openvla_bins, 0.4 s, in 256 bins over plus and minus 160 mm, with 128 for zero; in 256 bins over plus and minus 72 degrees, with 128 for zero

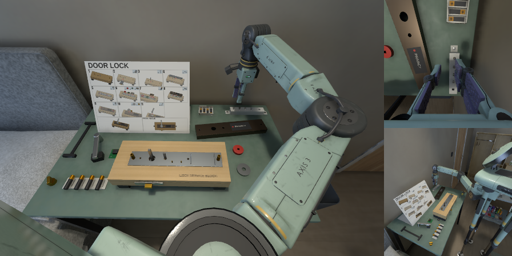R 214 -144 696, -1 68 74, 2 -74 68, 30. Base. Head 22 48. Camera 538, 0 -67 -74

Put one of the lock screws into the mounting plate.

138 132 149 128 128 128 63 128 128 128 128 128
